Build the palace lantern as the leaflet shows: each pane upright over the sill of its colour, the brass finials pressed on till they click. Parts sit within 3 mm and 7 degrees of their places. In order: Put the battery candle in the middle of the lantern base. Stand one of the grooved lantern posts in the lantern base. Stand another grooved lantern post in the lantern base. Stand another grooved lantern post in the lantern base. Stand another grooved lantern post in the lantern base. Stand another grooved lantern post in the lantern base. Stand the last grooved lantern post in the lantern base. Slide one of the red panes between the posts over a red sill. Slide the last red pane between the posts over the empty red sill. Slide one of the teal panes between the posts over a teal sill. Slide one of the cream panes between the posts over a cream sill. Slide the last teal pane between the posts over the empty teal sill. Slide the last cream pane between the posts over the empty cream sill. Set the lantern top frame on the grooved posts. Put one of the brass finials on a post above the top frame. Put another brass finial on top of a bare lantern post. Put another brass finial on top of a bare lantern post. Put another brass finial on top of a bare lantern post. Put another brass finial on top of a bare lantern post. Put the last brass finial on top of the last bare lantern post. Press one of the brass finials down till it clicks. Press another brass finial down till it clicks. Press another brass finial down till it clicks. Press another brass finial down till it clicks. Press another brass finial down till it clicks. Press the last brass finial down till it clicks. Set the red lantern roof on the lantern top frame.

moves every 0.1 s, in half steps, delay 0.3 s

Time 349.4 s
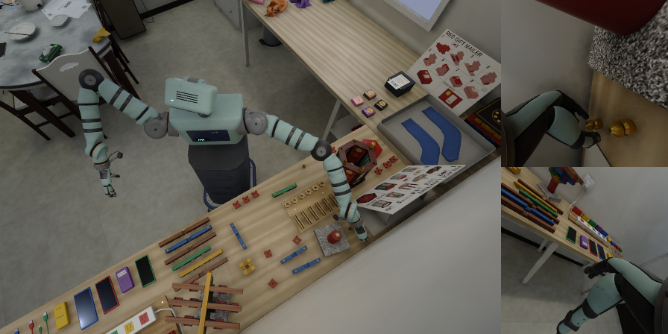C563 R326773373500600500501500400080t513490603i518589604m503590605e330683452 L623811320551585514474500596017t513481605i513441605m505464563e567739396

Lt500493499i500504500
hold
Li500504500
Lt500496500i500504500
Li500504500
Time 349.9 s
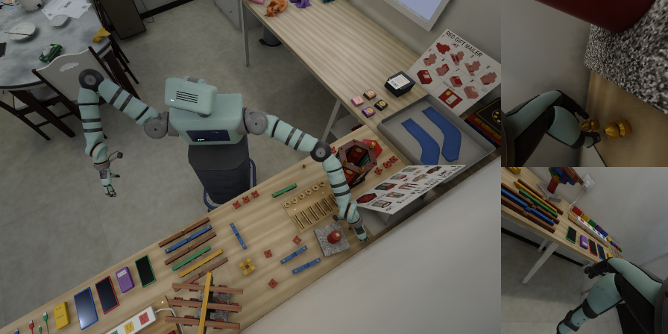C563 R326773373500600500501500400080t513490603i518589604m503590605e330683452 L623812320552585514473500596015t513480605i513442605m505464563e566740395

Lt500497500i500504500
Lt500496500i500504500
Lt499500500i500501500
Lt500496499i500504499m500500498
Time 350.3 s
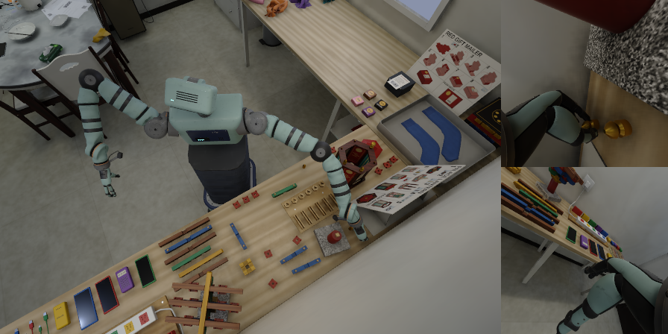C563 R326773373500600500501500400080t513490603i518589604m503590605e330683452 L623812320552585514473500596006t513474604i513447605m505464563e566740395

Lt500495498i500505498m500500497
Lt501494498i501506498
Lm500500497
hold
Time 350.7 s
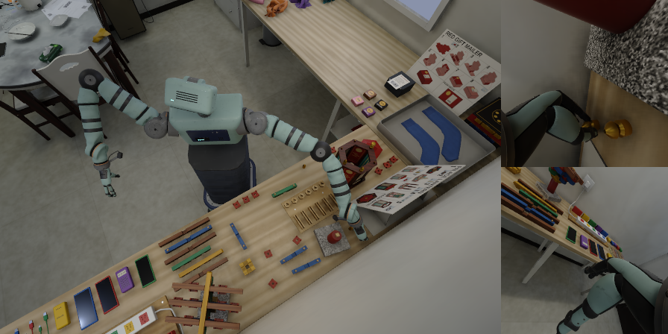C563 R326773373500600500501500400080t513490603i518589604m503590605e330683452 L622812320552585514473500596004t513473605i513448606m505464562e566740395

Lm500500497
hold
L499484502
L499462502
